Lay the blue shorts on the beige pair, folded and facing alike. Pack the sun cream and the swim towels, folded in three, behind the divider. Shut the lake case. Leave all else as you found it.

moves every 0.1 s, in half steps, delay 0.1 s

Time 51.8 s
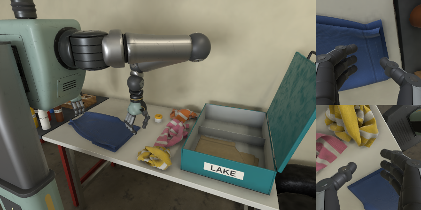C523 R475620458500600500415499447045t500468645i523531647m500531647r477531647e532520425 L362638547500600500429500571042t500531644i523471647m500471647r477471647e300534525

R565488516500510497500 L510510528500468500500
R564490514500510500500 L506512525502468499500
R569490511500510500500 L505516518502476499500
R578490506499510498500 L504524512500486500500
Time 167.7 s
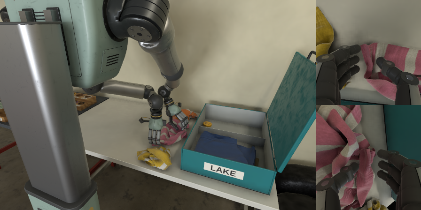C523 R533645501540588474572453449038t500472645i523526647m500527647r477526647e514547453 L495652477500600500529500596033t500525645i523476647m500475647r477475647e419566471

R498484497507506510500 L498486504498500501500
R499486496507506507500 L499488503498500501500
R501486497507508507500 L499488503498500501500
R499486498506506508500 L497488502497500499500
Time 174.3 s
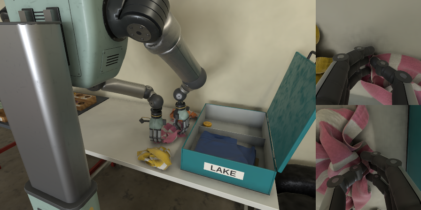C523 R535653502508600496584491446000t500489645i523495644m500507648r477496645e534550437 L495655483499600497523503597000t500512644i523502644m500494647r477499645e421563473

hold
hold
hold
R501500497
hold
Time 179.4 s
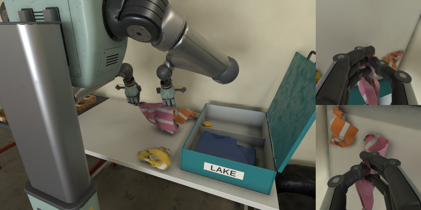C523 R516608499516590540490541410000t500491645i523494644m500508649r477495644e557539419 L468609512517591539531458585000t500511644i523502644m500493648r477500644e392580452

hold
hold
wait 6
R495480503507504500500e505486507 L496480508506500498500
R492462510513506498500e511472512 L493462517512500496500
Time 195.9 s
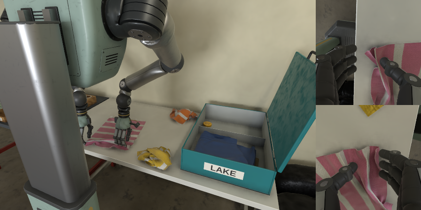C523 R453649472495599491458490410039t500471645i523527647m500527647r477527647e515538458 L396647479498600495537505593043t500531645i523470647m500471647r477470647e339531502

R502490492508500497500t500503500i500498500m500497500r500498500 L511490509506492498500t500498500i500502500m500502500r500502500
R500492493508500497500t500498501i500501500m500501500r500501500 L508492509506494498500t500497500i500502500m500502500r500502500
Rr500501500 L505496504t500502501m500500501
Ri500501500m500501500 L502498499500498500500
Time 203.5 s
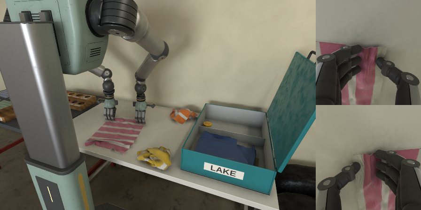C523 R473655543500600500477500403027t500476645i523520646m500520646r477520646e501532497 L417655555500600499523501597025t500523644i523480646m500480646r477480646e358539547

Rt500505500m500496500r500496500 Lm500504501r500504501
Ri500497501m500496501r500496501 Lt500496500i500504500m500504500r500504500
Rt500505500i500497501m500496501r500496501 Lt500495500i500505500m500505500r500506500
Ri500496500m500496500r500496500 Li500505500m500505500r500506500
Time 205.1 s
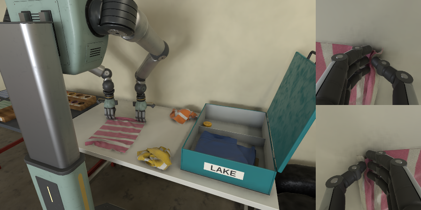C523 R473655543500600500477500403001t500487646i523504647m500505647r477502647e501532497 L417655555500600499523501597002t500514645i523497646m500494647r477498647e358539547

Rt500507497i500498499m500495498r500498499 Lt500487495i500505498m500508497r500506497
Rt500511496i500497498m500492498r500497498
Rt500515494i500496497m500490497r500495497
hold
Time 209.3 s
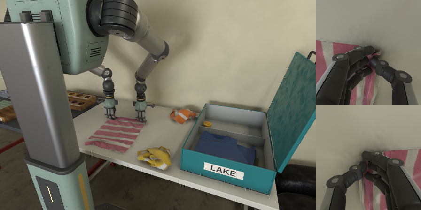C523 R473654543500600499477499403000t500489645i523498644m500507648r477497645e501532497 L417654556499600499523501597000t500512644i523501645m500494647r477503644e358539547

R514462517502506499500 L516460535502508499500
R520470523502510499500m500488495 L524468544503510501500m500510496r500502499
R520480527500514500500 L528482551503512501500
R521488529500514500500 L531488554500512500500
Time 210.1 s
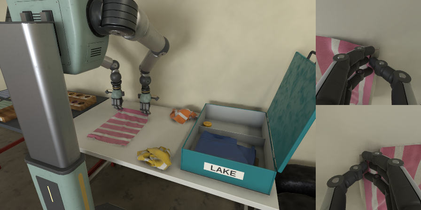C523 R481645555500600500463500407000t500490645i523498644m500508648r477497644e500527499 L427645576500600499537501593000t500510644i523502644m500493647r477504644e372532549

R520504535502506499500 L522502545503504501500i500501500
R517502527502504499500 L519502536502504499500
R513500520 L513500527
R505498508500502500500 L509498513503502501500t500490496
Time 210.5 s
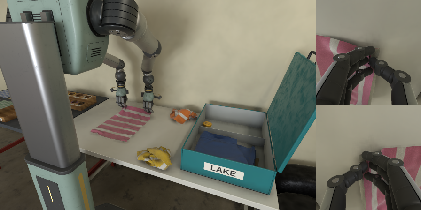C523 R486646563500600500459500409000t500490645i523498644m500508648r477497644e490530502 L433646587500600499541501591000t500510644i523503644m500493647r477504644e388533544

R500496500
L497496495
R498496494502500499500 Lm500511496
Li500501500
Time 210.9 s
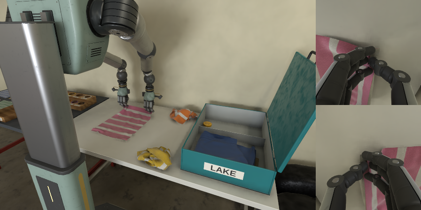C523 R487646565500600500458500409000t500490645i523498644m500508648r477497644e484532502 L435646590500600500542500591000t500509644i523503644m500492648r477504644e395533541

Lr500502500
hold
L496496493m500512495r500503499
R500496493 Lt500491496
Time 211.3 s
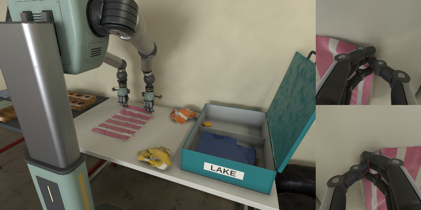C523 R487646565500600500458500409000t500490645i523498644m500508648r477497644e486532502 L435646590500600500542500591000t500508644i523504644m500492648r477504645e395533541

R499494491
R499494491
hold
hold
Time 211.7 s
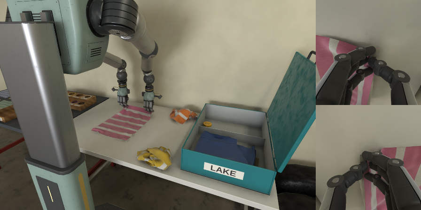C523 R487646565500600500458500409000t500490645i523498644m500508648r477497644e487531502 L434646590500600500542500591000t500508644i523504644m500492648r477504644e394533541

R495486484 L491486487
R491472475500502500500 L487472477
R486462468 L481460472499502498500
R482458462 L480458465
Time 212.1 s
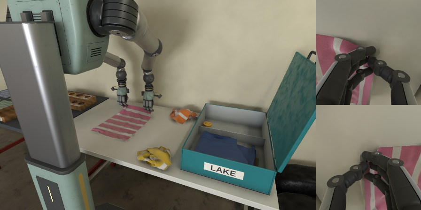C523 R486643562500600500457500410000t500490645i523498644m500508648r477497644e494528501 L433644588500600501542500591000t500508644i523504644m500492648r477504644e387531546

R478462455502502499500 L476462456502500499500
R477470450505502497500 L476470451504500499500
R475484447506500498500e543488479 L473484448505502497500
R473494444506500498500e533494481 L472494446505502497500
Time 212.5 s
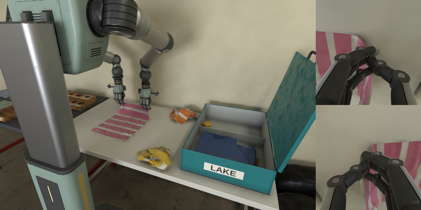C523 R481636553501600502456503410000t500490645i523498644m500508648r477497644e508523497 L429636579501600502543498590000t500508644i523504644m500492648r477504644e370528552

R473506444505502497500 L471506448505500497500
R475516447505502497500 L472516449505500497500
R476524449506502498500 L474526450505502497500
R478528452506500498500 L478528455505502497500
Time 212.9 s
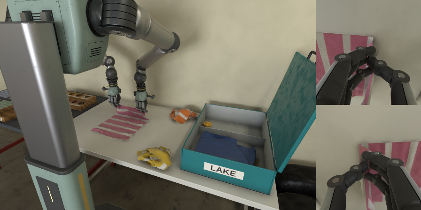C523 R475637541504600507456507411000t500490645i523498644m500508648r477497644e514523493 L423637568503600507544493589000t500508644i523504644m500492648r477504644e358529552

R482534457503500498500 L479534461
R484536465 L482536469502500499500
R485532474 L486532475
R491526482 L490526480
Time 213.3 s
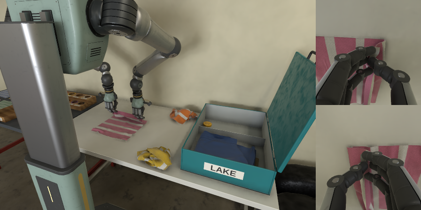C523 R470645533505599509456511411000t500490645i523498644m500508648r477497644e514529490 L419645559505599509545490589000t500508644i523504644m500492648r477504644e352534549

R495514489 L494514487
hold
hold
hold
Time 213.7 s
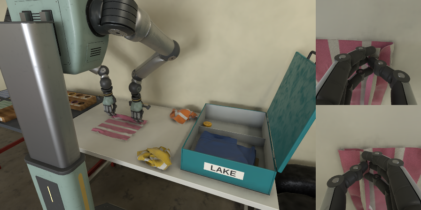C523 R469648530505599509456510411000t500490645i523498644m500508648r477497644e513531490 L417649557505599509545490589000t500508644i523504644m500492648r477504644e352536548

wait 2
R503500501
hold
R500500500
hold
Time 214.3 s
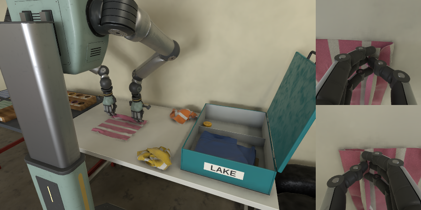C523 R469649531505599509456510411000t500490645i523498644m500508648r477497644e513531490 L417648557505599509545490589000t500508644i523504644m500492648r477504644e352536548

hold
Lr500502499
Rt500507496i500506502m500494497r500504501 Lt500497498i500495501m500506497r500496501
Rt500490500i500516503m500511500r500515503 Lt500513501i500478503m500489499r500478503
Rt500474500i500529503m500520499r500536502 Lt500527502i500465503m500476499r500465503
Rt500474501i500531502m500527499r500531502 Lt500526502i500464501m500470499r500463501
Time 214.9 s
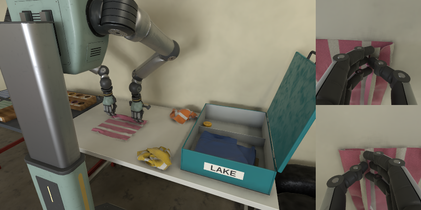C523 R469649531505599509456510411001t500490644i523503645m500509648r477501645e513531490 L417648557505599509545490589000t500509643i523498645m500492647r477499645e352536548

Rt500477500m500520499 Lt500523501
Ri500516499m500514499r500514499
Ri500509499 Li500495500
hold
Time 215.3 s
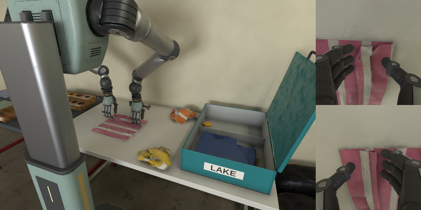C523 R469649531505599509456510411053t500464645i523533647m500534647r477532647e513531490 L417649557505599509545490589055t500536646i523464646m500464647r477464647e352536548

Rr500503500
hold
R499498496495500503500 L499498498495500503500
R498496494489500505500 L498496497490500507500
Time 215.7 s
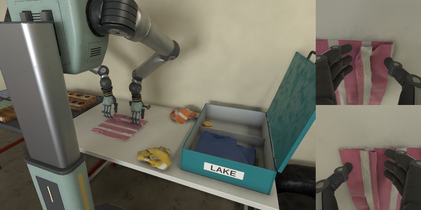C523 R469649531505599509456510411060t500461645i523538647m500538646r477538647e513531490 L417649557505599509545490589060t500539645i523462647m500462646r477462647e352536548

R498494494486500507500 L498494494486500507500
R497494495484500508500 L498494494484500508500
R497494495484500508500 L497494495484500508500
R498494494486500507500 L497494492486500507500
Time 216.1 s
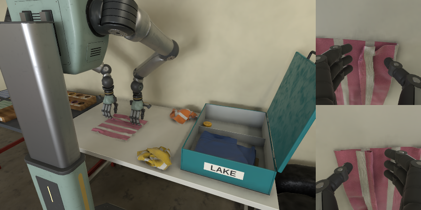C523 R469648530500600499455499411060t500460645i523538646m500538646r477538647e512531491 L417648556500600499545501589060t500540645i523462647m500462646r477462647e356535549

R500494493492500505500 L497494492492500505500
R497494492495500503500 L497494492495500503500
R496496491 L496496491497500502500
R496496493 L495496492
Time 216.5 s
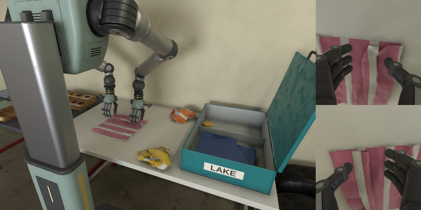C523 R468647529495600491456490411060t500460645i523538646m500538646r477538647e511531491 L416647555496600491545510589060t500540645i523462647m500462646r477462647e359535549

R495496492 L495496492
R496496491 L495496492e502494503
R496496491 L496496491
R495496489 L496496491
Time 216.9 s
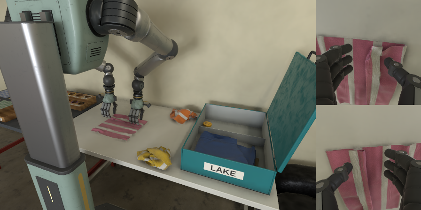C523 R467646527495599491456490411060t500460645i523538646m500538646r477538647e512531491 L415646553495599491545510589060t500540645i523462647m500462646r477462647e358534549

R496496491 L496498491
hold
hold
L499498498
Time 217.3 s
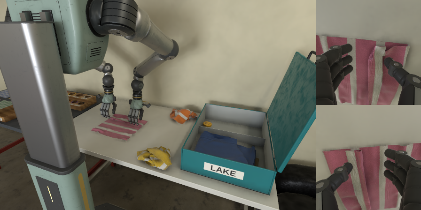C523 R467646526495599491455490411060t500460645i523538646m500538646r477538647e512530491 L415646552495599491545510589060t500540645i523462647m500462646r477462647e358534549

hold
hold
L497498499
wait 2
R500500507t500501500i500499500m500499500r500499500 L506498501502500499500t500499499i500501500m500501500r500501500
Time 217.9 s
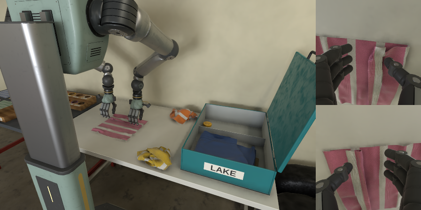C523 R467646526495599491456490411060t500460645i523538646m500538646r477538647e512530491 L414646552495599491545510589060t500540645i523462647m500462646r477462647e357534549

R500500514502500499500t500504500i500496500m500496500r500496500 L510498505t500496499i500504500m500504500r500504500
R501500521503498498500t500508500i500492500m500492500r500492500 L515498509503498498500t500492500i500508500m500508500r500508500
R501500528505498497500t500511500i500490500m500490500r500490500 L519498511506498498500t500490500i500510500m500510500r500510500
R501498531508498497500t500512500i500489500m500489500r500488500 L522500512506498498500t500488500i500512500m500511500r500511500
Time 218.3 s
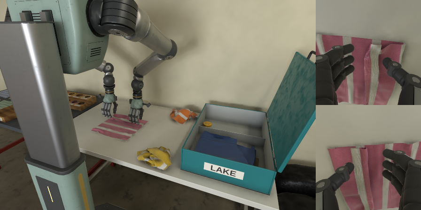C523 R467646530497600493456492410051t500465645i523533647m500533646r477533647e510530492 L417646554497600493544508590051t500535645i523467647m500467646r477467647e359534549

R502500529506498498500t500512500i500488500m500489500r500489500 L522500512505498497500t500488500i500511500m500512500r500512500
R504504528503498498500t500504500i500498500m500498500r500498500 L520504513505498497500t500496500i500502500m500501500r500502500
R503510527503498498500i500499500m500499500r500499500 L520510513i500501500m500500501r500501500
R504516524t500502500i500498500m500498500r500497500 L515516512t500498500i500503500m500502500r500502500
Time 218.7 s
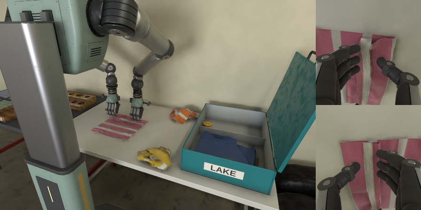C523 R467647537498600496457496410031t500475645i523524647m500524647r477524647e507530494 L422647557498600496543504590031t500525645i523476647m500476647r477476647e362535549

R504520521t500504499i500498499m500498499r500497499 L514518510i500502500m500501500r500502500
R504522514t500509498i500496499m500496499r500496499 L510522505t500493498i500504499m500504499r500504499
R502524506t500502500i500498500m500498500r500498500 L504524502t500498500i500502500m500503500r500502500
R502520499t500502499i500499500m500499500r500498500 L499520498t500497499i500502499
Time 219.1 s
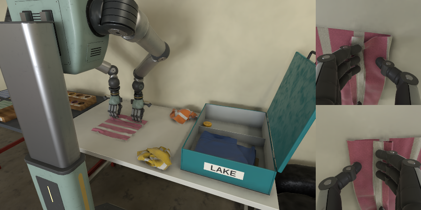C523 R469652542499600497458496409024t500479644i523521646m500521646r477521646e502533496 L425652560498600496543504590026t500522644i523479646m500478646r477479646e367537547

R499514498t500506498i500496499m500497499r500496499 L499514498t500493498i500504499m500504499r500504499
R498508497t500499500i500501500m500501500r500501500 L501508497502500499500t500501500i500500501m500501500r500500501
Rt500498501r500500501 Lt500499500i500501500m500501500r500501500
Rt500500501i500500501m500500501r500499501 Lt500497500i500502500m500502500r500502500
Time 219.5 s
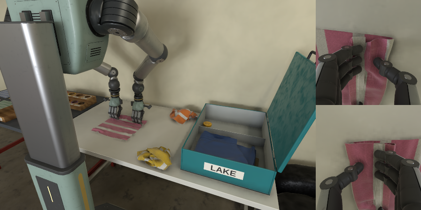C523 R468655542499600497458497409021t500481643i523519645m500520645r477518646e499535496 L424655560499600497543504590021t500519644i523481646m500480646r477481646e369538546

R502502499t500503499i500499500m500499500r500498500 Lt500497500
Lt500499500i500501500r500501500
Rt500502500i500499500m500499500
Rt500500501
Rt500498501i500501501m500501501r500501501 Lt500502501i500499501m500500501
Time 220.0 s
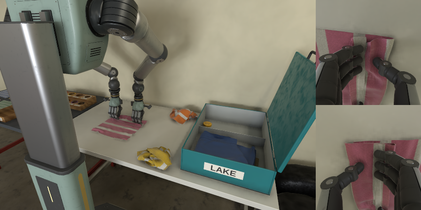C523 R468655542498600497458496409019t500483644i523519646m500519646r477517646e499535496 L424655560499600497543504590018t500518644i523483646m500482646r477482646e369539546

R499502496t500490502i500509502m500509502r500510502 L498502497t500510502i500491502m500491502r500491502
R500502493t500473503i500525503m500525503r500524503 L498502494t500527503i500476503m500476502r500476502
R499502491t500465501i500534501m500534501r500533501 L497502492t500535501i500464501m500467501r500471502
R498504489t500462499i500532499m500531499r500530500 L495504489t500535499i500466499m500471500r500466499
R499506491t500463497i500528497m500526497r500529497 L493504490t500533497i500469497m500471497r500471497
